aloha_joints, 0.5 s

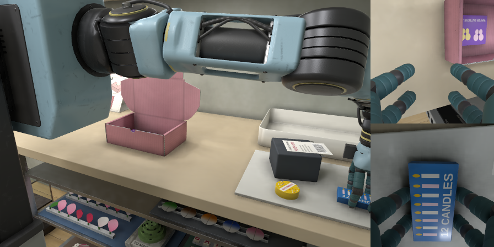R joints 107 90 -131 68 -81 68 -21, 346 -651 873, 0 0 -100, -100 5 0, 45, tips 19 -29 131, 19 31 131, -19 31 131, -19 -30 131. L joints 120 86 -118 131 -77 71 -49, 379 235 1025, 12 -34 -93, -6 -94 34, 39, tips 19 28 131, 19 -27 131, -19 -28 131, -19 28 131. Torso joints 725. Base. Camera -280 -494 1223, 85 40 -33, 43 -90 1
[2.101, 1.494, -2.051, 2.294, -1.347, 1.245, -0.849, 0.35, 0.019, 0.028, 0.131, 0.019, -0.027, 0.131, -0.019, -0.028, 0.131, -0.019, 0.028, 0.131, 1.876, 1.577, -2.280, 1.192, -1.418, 1.193, -0.363, 0.40, 0.019, -0.029, 0.131, 0.019, 0.031, 0.131, -0.019, 0.031, 0.131, -0.019, -0.030, 0.131, 0.725, 0.000, 0.000, 0.000]

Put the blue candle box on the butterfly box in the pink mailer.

[2.101, 1.494, -2.051, 2.294, -1.347, 1.245, -0.850, 0.35, 0.019, 0.028, 0.131, 0.019, -0.028, 0.131, -0.019, -0.028, 0.131, -0.019, 0.028, 0.131, 1.989, 1.680, -2.043, 1.309, -1.601, 1.501, -0.310, 0.26, 0.019, -0.023, 0.130, 0.019, 0.022, 0.130, -0.019, 0.020, 0.129, -0.019, -0.021, 0.130, 0.725, 0.000, 0.000, 0.000]
